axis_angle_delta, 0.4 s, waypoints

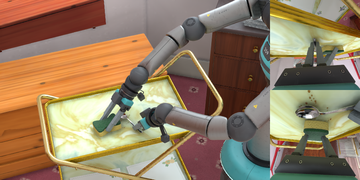R 656 -32 629, 62 26 -74, -37 93 2, 45. L 539 -7 623, 37 -53 -76, 83 56 1, 7. Camera 656 1168 1847, -7 -75 -66, -99 13 -3

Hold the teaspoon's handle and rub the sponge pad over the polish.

right position: -0.4 -1.3 -0.2; rotation: -0.69 0.60 -0.40 0.3; gripper: 4.2
left position: 0.1 0.0 0.0; rotation: 0.01 -0.01 -1.00 2.9; gripper: 0.0
